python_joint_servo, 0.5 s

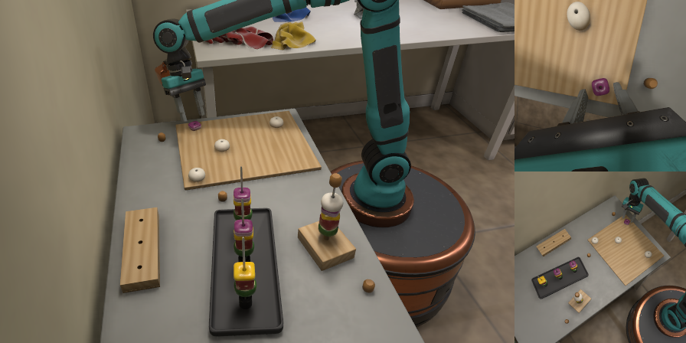R joints -8 9 99 15 82 53, 686 144 56, -20 23 -95, 75 66 0, 48. Camera 397 1142 660, 8 -78 -63, -100 -9 0
arm.servo_j([-0.138, 0.159, 1.729, 0.260, 1.433, 0.932])
arm.gripper.move(0.048)

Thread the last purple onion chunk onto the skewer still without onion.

arm.servo_j([-0.136, 0.172, 1.765, 0.260, 1.389, 0.910])
